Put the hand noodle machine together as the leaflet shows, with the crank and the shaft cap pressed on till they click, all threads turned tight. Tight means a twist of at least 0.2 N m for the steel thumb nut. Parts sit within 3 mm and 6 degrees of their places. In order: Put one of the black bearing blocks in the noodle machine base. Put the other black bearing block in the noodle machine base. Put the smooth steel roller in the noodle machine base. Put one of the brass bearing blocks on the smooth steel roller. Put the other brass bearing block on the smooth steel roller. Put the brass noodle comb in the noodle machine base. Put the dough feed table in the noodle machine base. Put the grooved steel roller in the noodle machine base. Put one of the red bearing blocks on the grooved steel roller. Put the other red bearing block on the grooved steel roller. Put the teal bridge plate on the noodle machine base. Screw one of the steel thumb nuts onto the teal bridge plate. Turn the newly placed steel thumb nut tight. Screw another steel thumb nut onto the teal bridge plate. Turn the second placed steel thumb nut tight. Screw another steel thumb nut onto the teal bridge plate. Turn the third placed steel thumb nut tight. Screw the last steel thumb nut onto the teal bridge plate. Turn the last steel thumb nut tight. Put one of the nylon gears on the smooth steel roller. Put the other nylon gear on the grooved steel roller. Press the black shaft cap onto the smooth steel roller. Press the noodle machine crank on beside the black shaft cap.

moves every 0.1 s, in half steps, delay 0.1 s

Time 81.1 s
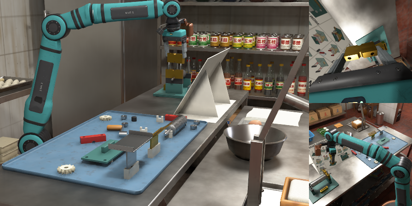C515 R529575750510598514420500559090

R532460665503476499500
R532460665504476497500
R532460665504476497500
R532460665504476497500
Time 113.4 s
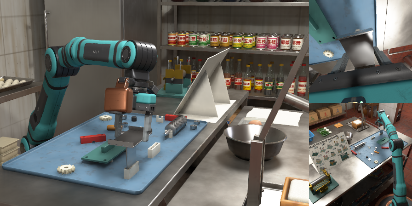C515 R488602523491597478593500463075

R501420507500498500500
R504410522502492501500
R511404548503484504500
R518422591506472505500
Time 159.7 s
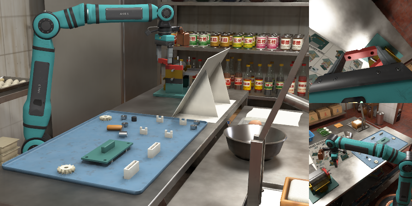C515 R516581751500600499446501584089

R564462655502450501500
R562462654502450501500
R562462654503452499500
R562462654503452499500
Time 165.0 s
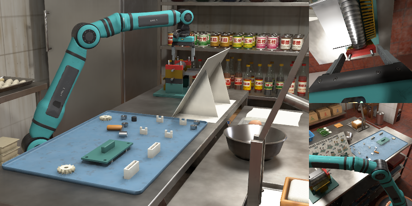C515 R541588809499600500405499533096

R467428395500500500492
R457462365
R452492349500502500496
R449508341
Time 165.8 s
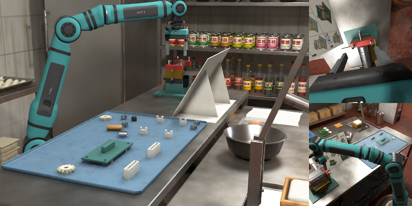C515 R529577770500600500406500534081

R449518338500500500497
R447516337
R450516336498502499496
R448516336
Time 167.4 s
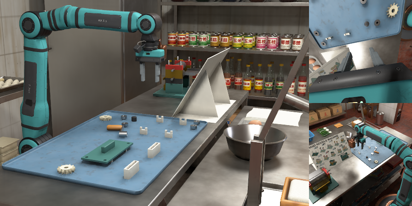C515 R498591665500600500406500535052

R450518335497500501496
R450518335497500501500
R450518336497500501496
R450516336
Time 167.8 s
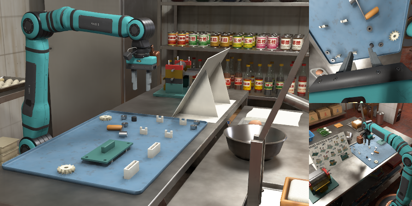C515 R490594638500600501406500535045

R450518336498502499497
R452518336
R452518336497502501496
R452520336
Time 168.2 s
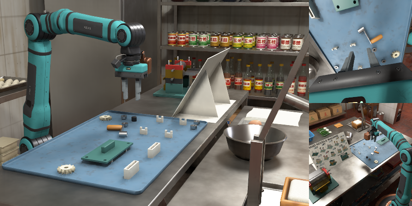C515 R482597612501600501407500536038

R450520336497502501497
R450518336
R450520339498500499497
R454526350499500502500
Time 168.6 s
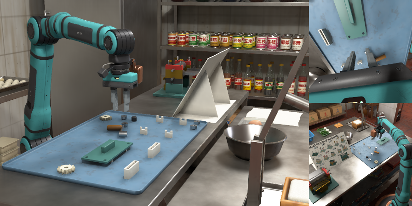C515 R474601585501600500407500537031

R461536367
R474546407
R486550448
R494536481
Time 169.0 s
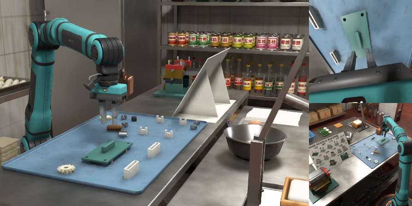C515 R467606563500600501407500537028

hold
R498506499
hold
hold
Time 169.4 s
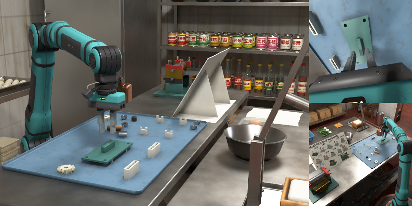C515 R467611561500600500407500537028

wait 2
R501496503
R502496505
hold
R502498505
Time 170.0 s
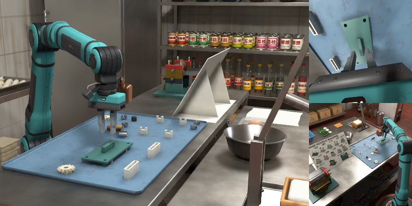C515 R467611561500600500407500537028

hold
hold
hold
R498512504
R498530504
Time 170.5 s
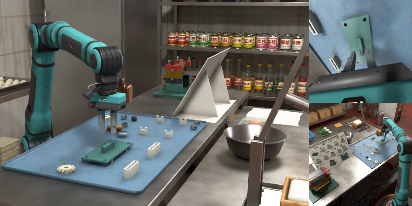C515 R467612561500600500407500537028

R501548503
R501558503
R501552503
R499542502
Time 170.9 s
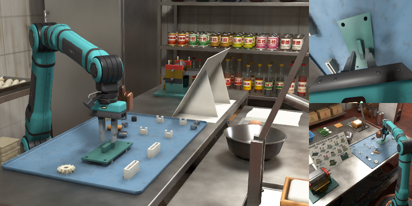C515 R467619561500600500407500537028

R498524504
hold
hold
R499498502498502499472
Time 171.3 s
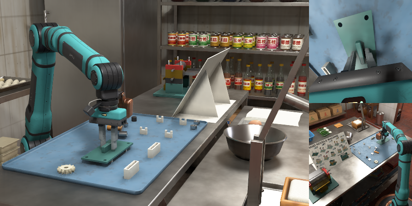C515 R467624561500600500407500537028

hold
hold
R499496502500500500500
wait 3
R500474504
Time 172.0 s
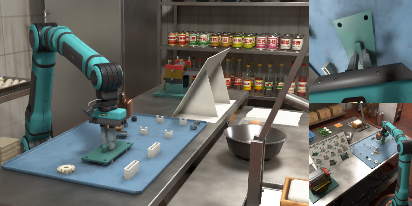C515 R467624561500600500407500537014

R501454512
R510432541
R522426579
R533434619
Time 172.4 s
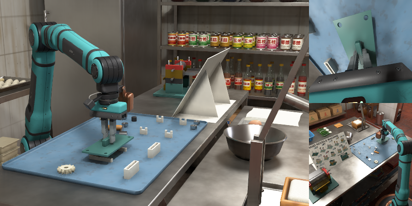C515 R468618564500600500407500537014

R542444645
R544456658501498498500
R547460662
R546462663
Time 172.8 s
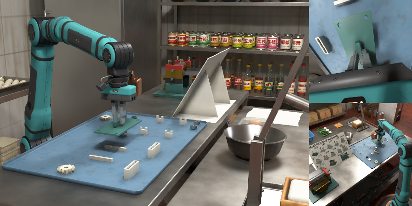C515 R475609586500600499407500537014

R545462665
R547460666500498500500
R547460666
R547462666
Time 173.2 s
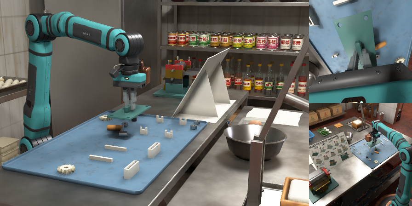C515 R482604613500600499407500536014

R547462666
R548462664
R546462663
R548462664503498499500
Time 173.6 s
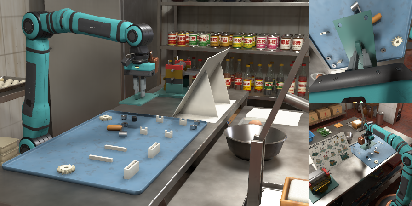C515 R490598639500600499407500536014

R545462665
R547462666
R547462666
R548462664
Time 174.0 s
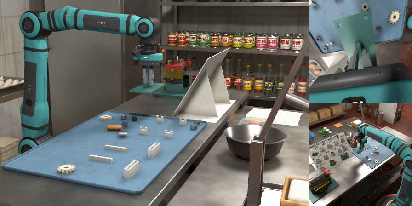C515 R498593665500600499406500535014

R546462663
R546462663500498500500
R546462663
R546462663
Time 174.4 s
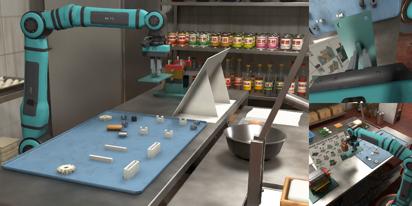C515 R506587692500600499406500535014

R546462663
R548462664503498499500
R548464664
R548464664
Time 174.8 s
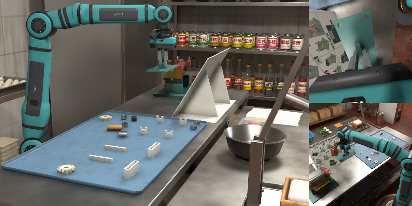C515 R513582718500600499406500534014

R546462663
R546462663
R546462663
R546464663
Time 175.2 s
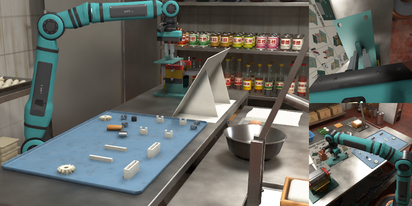C515 R521576744500600499406500534014

R546464663
R546464663500498500500
R547468662
R543492648
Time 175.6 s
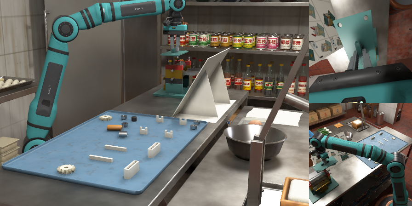C515 R529571771500600499406500534014

R537520629
R523544586
R511552548
R504538518
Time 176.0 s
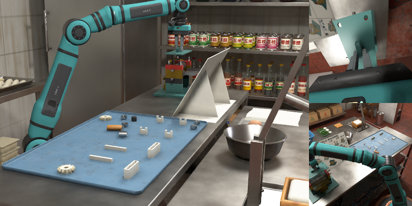C515 R534574790500600499406500533014

R500520504
hold
hold
hold
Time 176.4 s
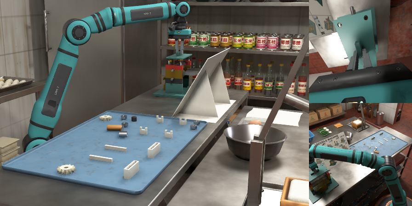C515 R535579791500600499406500533014

hold
hold
hold
R497494496
R496494495
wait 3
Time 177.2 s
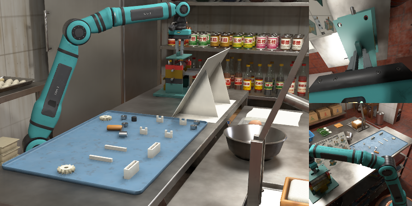C515 R535579791500600499406500533014

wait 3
R496502500
R495510502501498498500
R495516502
R496518500
R496520500
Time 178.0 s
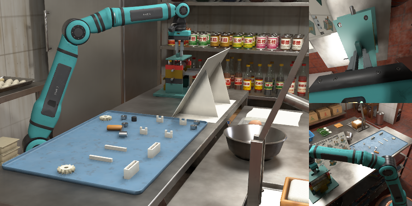C515 R534581791500600499405500533014

R498522499
R498522499
R496522498
R497514501
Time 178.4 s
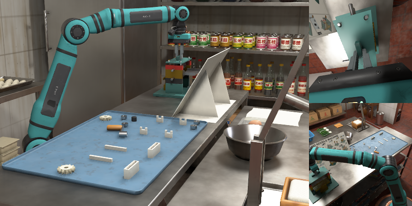C515 R534585791500600500405501532014

hold
hold
hold
R497500501500502500510
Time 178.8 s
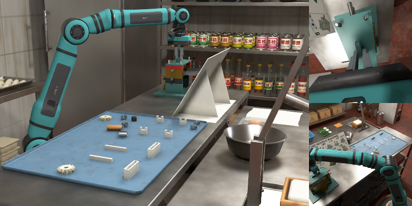C515 R534587792500600500405500532014

R497500501500502500506
hold
hold
hold
